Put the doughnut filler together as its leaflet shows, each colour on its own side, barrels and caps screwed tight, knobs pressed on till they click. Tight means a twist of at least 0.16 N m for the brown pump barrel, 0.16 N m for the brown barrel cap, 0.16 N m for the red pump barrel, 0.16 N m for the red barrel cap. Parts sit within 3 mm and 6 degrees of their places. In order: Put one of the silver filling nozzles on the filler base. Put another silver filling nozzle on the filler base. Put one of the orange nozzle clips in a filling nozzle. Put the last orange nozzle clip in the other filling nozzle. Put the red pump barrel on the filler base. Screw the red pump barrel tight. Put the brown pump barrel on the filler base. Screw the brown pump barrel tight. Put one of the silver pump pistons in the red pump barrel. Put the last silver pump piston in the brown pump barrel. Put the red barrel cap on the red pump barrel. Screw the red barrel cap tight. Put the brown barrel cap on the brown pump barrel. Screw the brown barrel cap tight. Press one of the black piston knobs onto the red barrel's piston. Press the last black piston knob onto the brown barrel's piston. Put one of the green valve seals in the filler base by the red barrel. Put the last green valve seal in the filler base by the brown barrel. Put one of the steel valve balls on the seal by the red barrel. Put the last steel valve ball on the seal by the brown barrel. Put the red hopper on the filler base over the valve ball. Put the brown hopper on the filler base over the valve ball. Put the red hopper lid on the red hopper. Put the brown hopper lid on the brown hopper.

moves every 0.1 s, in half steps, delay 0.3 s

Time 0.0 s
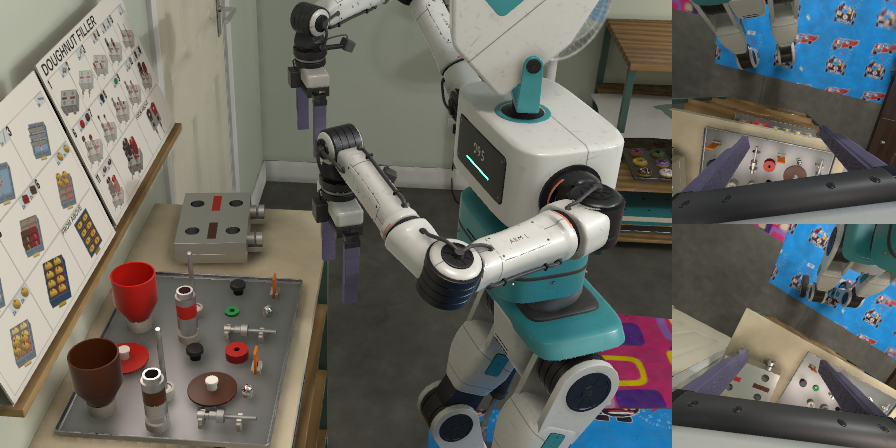C531 R488708683500600500528500404128e543635734 L504727581500600500528500404128e544683523

hold
B500500497
B500500491
B500500482
B500500472
R500500502 L500500502 B500500463
B500500455
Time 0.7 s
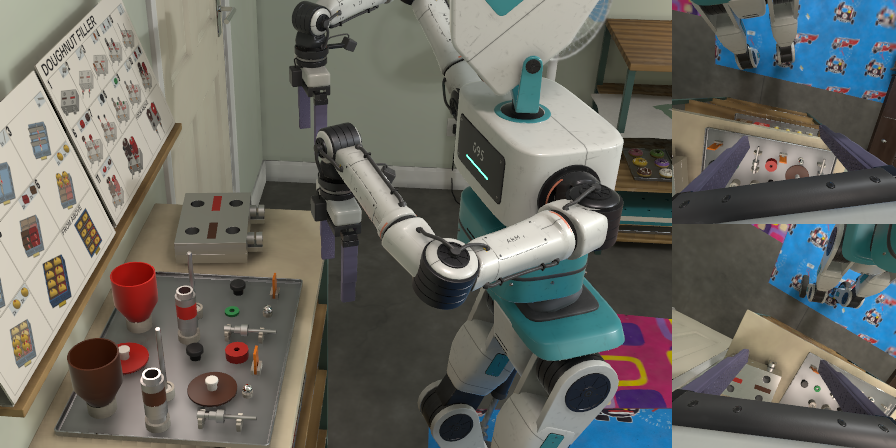C531 R490708686500600500525500403128e546635736 L502727584500600500525500403128e541683524

B500500448
R502500502 B500500441
L498500502 B500500435
B500500431
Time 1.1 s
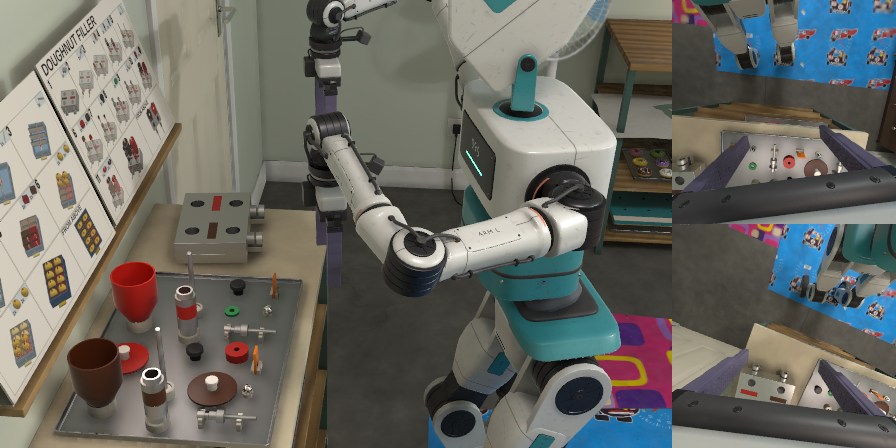C531 R499708701500600500512500401128e561635743 L497727599500600500512500401128e527683534

B500500427
B500500424
B500500422
B500500421
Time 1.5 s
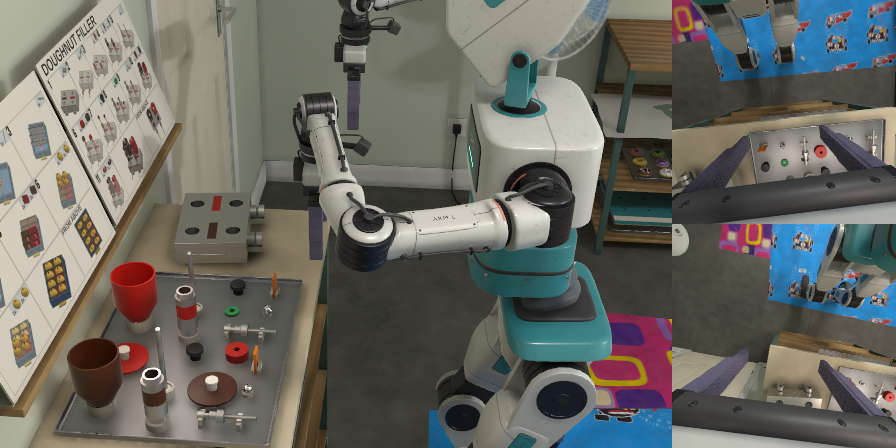C531 R514708719500600500493500400128e580636748 L493727619500600500493500400128e514683547

B500500422
B500500424
B500500426
B500500430
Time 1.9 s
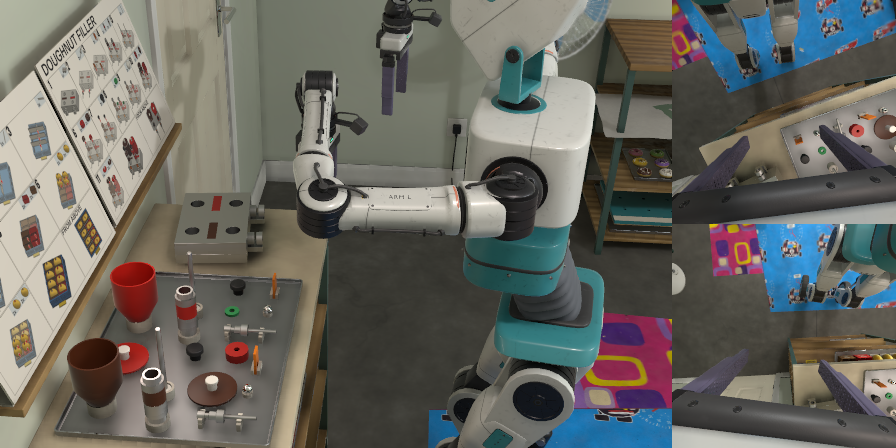C531 R542708740500600500466500406128e617636750 L495727649500600500466500406128e493683578

B500500435
B500500440
B500500447
B500500455
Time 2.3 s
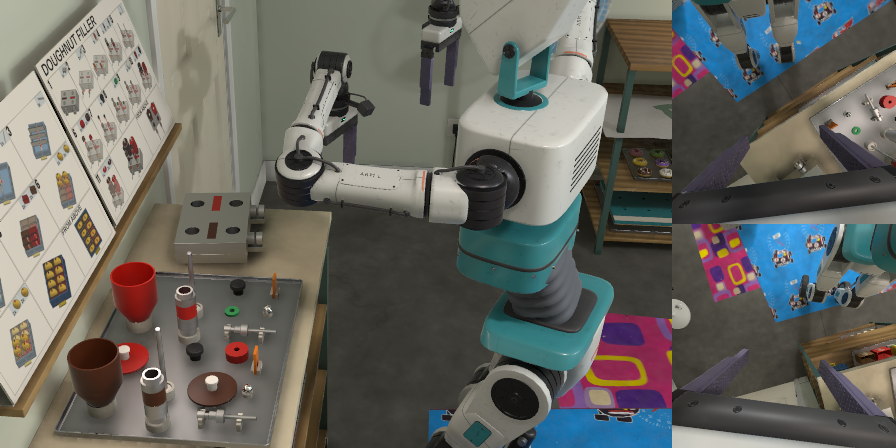C531 R565708750500600500448500414128e637636746 L501727670500600500448500414128e486683597

L499500497 B500500463
R497500501 B500500471
B500500479
B500500489
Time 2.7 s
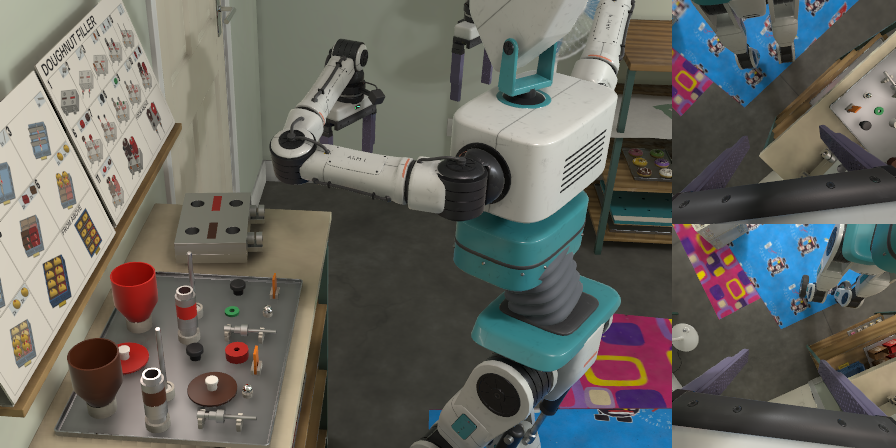C531 R585708754500600500436500423128e656636738 L509727685500600500436500423128e483683617

R498500499 L498500499 B503500497
B513500500
B527500500
B540500500
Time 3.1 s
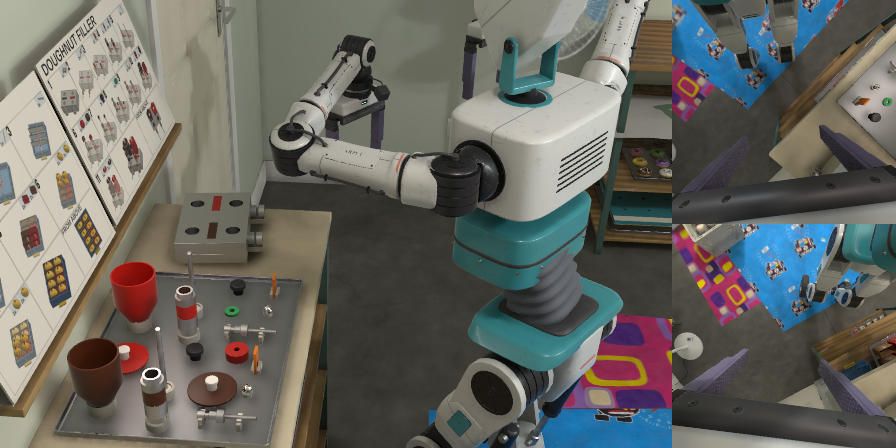C531 R591708755500600500432500427128e663635734 L512727690500600500432500427128e482683625

B550500500
B556500500
B557500500
B554500500
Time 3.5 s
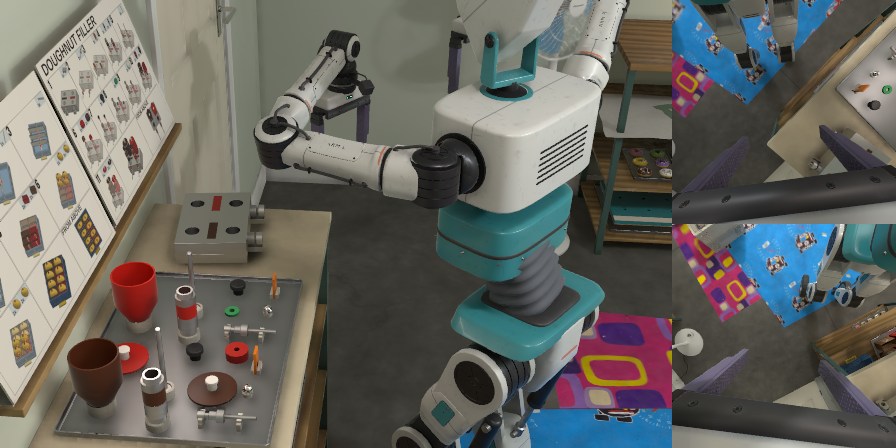C531 R581708764500600500432500427128e655635742 L502727699500600500432500427128e474683632

B547500500
B536500500
B523500500
B509500501
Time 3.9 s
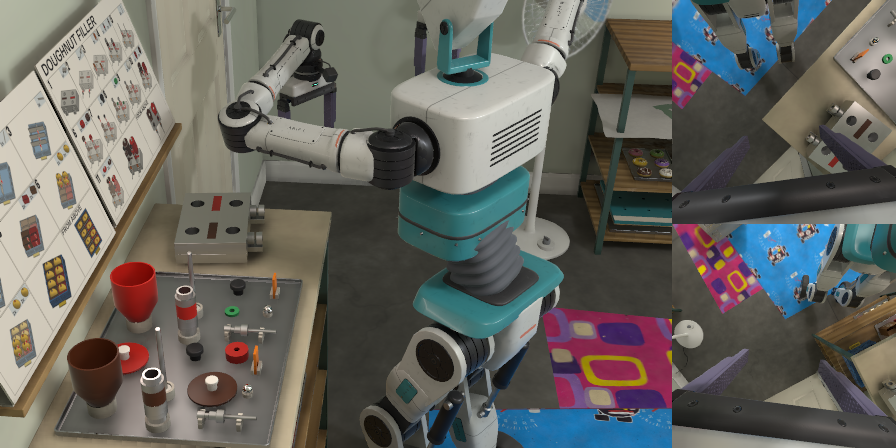C531 R562708781500600500432500427128e637635759 L483727716500600500432500427128e456683650

B500500509
B498500523
B499500540
R495500501 L496502500 B501500553
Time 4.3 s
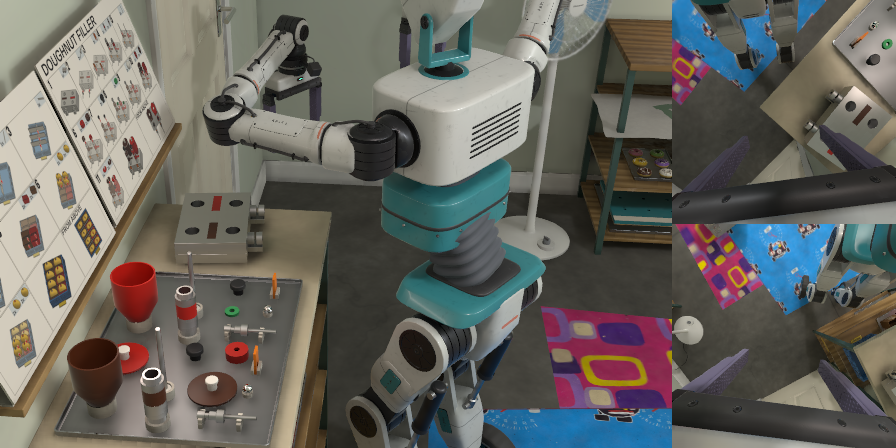C531 R556708787500600500432500427128e628635767 L477727722500600500432500427128e448683657

R496500500 B501500561
L499500497 B501500565
B500500564
B500500559
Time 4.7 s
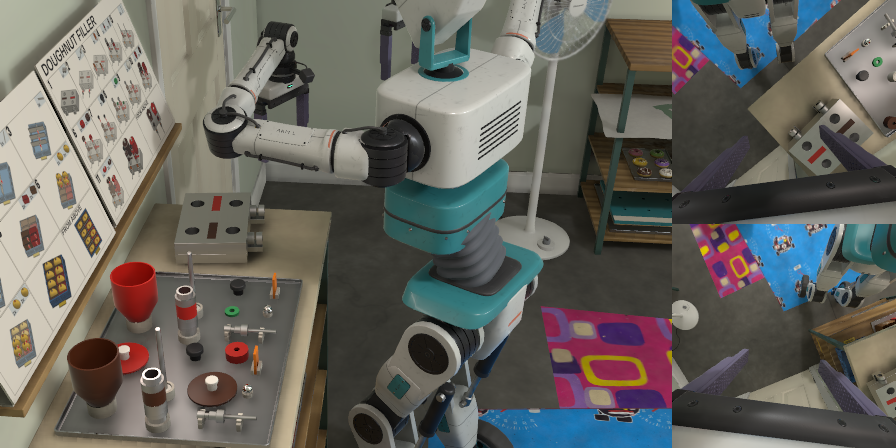C531 R539708784500600500442500418128e616635772 L470727709500600500442500418128e449683643

B500500549
B500500535
R501500501 L501500501 B500500518
L503500503
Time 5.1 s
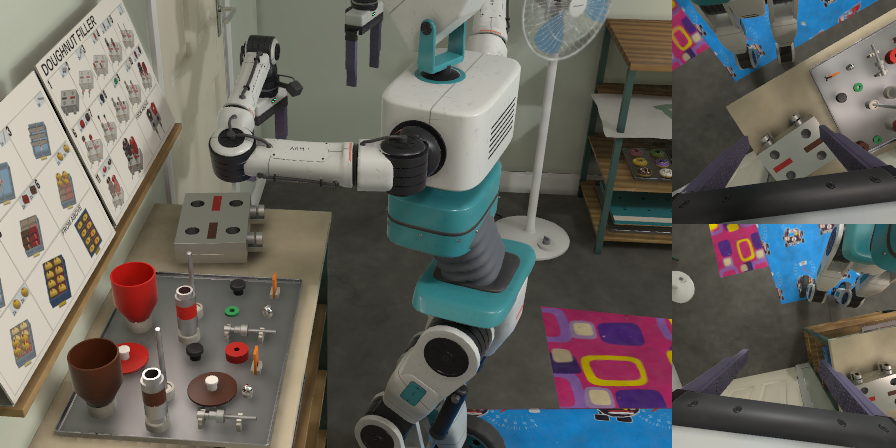C531 R516708776500600500459500409128e593635779 L462727688500600500459500409128e455683620

R504500502 L501500504
hold
R500500500
hold
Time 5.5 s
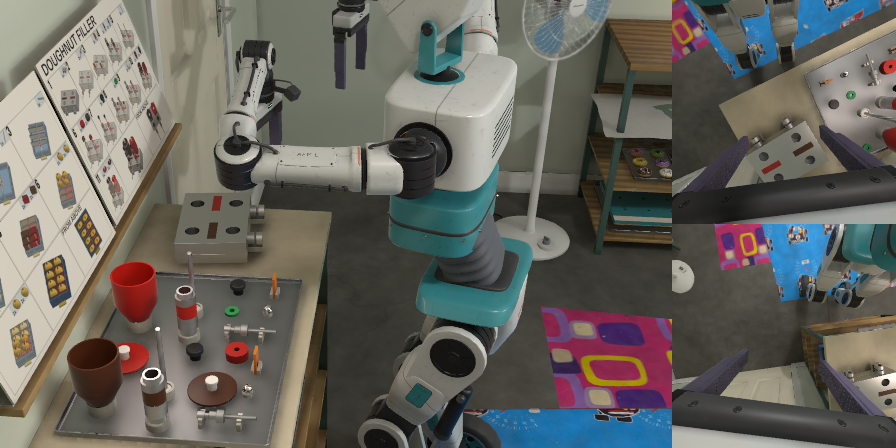C531 R510708773500600500464500407128e585635781 L461727684500600500464500407128e458683612

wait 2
E508499
E531497
E564495
E596493
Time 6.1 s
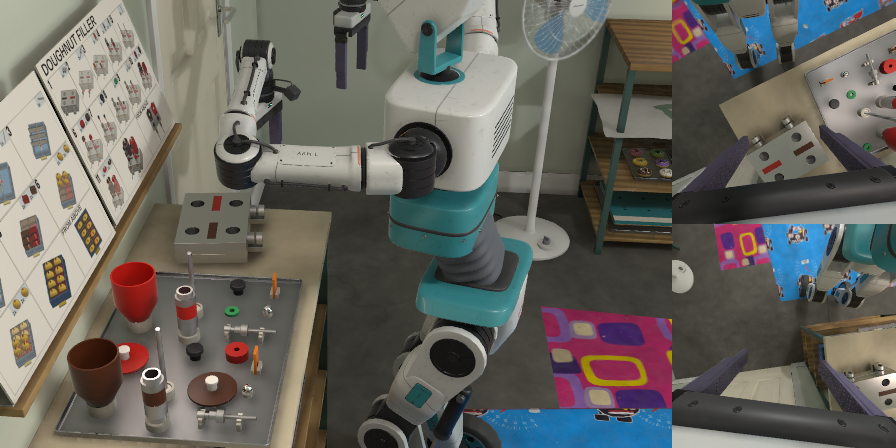C531 R511708773500600500463500407128e585635781 L461727684500600500463500407128e458683613

E617491
E622490
E611491
E584493
